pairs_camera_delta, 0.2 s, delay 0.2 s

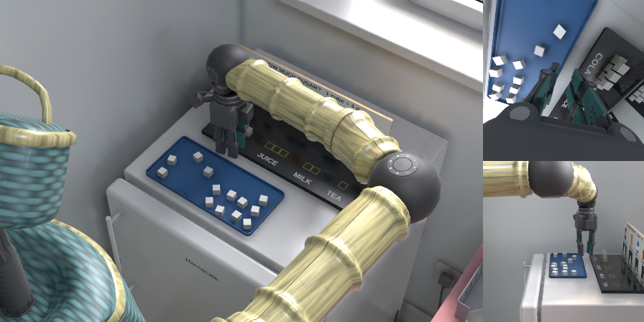R -24 -39 1771, 1 65 76, 44 -69 58, 25. Base. Camera 2236, 0 -65 -76

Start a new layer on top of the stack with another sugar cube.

position x=-29 y=+44 z=-15 rotation rx=-0.6 ry=-4.5 rz=-5.2 | base forward=+0 left=+0 turn_left=+0.0
